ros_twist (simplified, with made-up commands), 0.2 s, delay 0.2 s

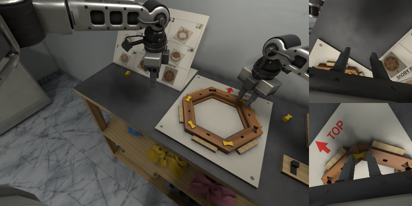R 557 -216 48, 1 1 -100, -77 -64 -1, 27. L 517 121 111, 0 0 -100, 100 8 0, 46. Base. Camera 115 20 445, 65 16 -74, 25 -97 0

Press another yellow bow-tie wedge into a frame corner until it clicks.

right_twist: {linear: {x: 0.000, y: 0.000, z: -0.008}, angular: {x: 0.00, y: 0.00, z: 0.00}}
right_gripper: {position: 0.017}
left_twist: {linear: {x: 0.000, y: 0.000, z: 0.000}, angular: {x: 0.00, y: 0.00, z: 0.00}}
left_gripper: {position: 0.046}
cmd_vel: {linear: {x: 0.000, y: 0.000}, angular: {z: 0.00}}
